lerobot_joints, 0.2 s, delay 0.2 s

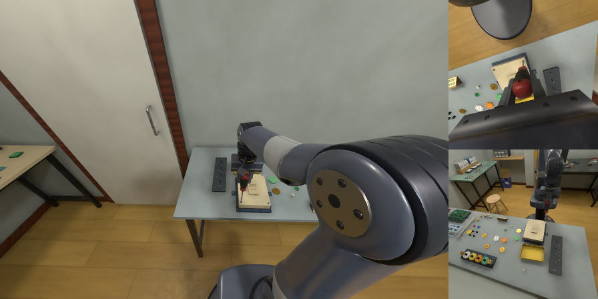R joints -13 13 96 0 71 -166, 411 80 1025, 1 0 -100, 2 100 0, 31. Torso joints 469. Base. Camera 25 155 1505, 77 1 -64, 2 -100 0
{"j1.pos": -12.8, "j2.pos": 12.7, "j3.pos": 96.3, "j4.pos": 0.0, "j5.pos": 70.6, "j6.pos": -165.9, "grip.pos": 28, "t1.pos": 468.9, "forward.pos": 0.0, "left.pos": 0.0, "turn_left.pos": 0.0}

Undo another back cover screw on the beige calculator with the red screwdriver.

{"j1.pos": -12.9, "j2.pos": 12.3, "j3.pos": 95.5, "j4.pos": -0.2, "j5.pos": 71.8, "j6.pos": -158.9, "grip.pos": 20, "t1.pos": 468.7, "forward.pos": 0.0, "left.pos": 0.0, "turn_left.pos": 0.0}
